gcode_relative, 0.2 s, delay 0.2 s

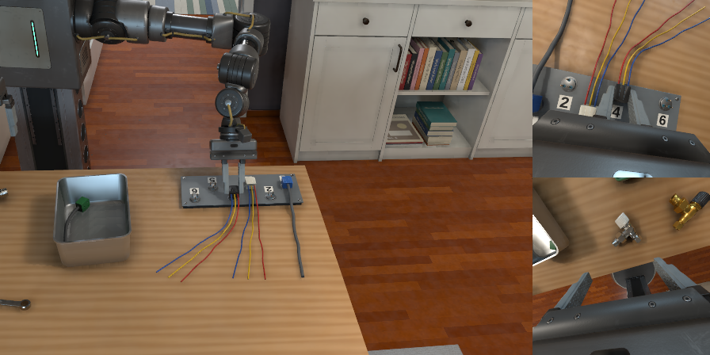R 455 38 182, 0 0 -100, 0 -100 0, 110. L 466 598 40, 50 5 -86, 8 -100 0, 25. Camera 1601 541 913, -80 9 -59, 6 100 8

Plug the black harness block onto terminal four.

T1 G91 G1 X0.0 Y-0.1 Z0.0
T2 G91 G1 X0.2 Y-0.2 Z-2.2 A0.0 B0.0 C0.0 S0.0
